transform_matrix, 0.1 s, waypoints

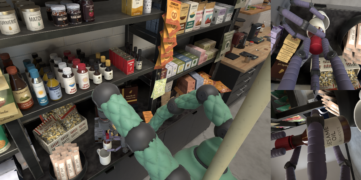R 558 134 206, 51 86 -9, 23 -23 -95, 83. L 561 133 280, 0 -1 -100, -53 85 -1, 27. Camera -100 497 1203, 60 -53 -60, -63 -78 5
right matrix: 0.832 0.226 0.507 0.558 -0.460 -0.229 0.858 0.134 0.310 -0.947 -0.086 0.206; gripper: 0.083
left matrix: -0.849 -0.528 -0.003 0.561 -0.528 0.849 -0.013 0.133 0.009 -0.010 -1.000 0.280; gripper: 0.027

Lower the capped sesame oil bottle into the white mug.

right matrix: 0.833 0.222 0.506 0.556 -0.461 -0.226 0.858 0.134 0.306 -0.948 -0.086 0.206; gripper: 0.084
left matrix: -0.849 -0.528 -0.003 0.561 -0.528 0.849 -0.010 0.134 0.008 -0.007 -1.000 0.280; gripper: 0.000
